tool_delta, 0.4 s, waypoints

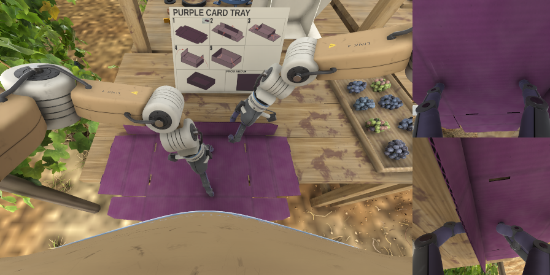R 83 529 330, -40 92 -3, -15 -10 -98, 42, tips 0 -27 131, 0 32 131. L 15 564 201, 31 95 0, 1 0 100, 126, tips 0 77 145, 0 -76 146. Base. Head 0 60. Camera 579, 0 87 50, 100 0 0

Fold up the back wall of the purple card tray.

R475469460492496511505t500495500i500501500 L493499475501501500491t500491504i500507503
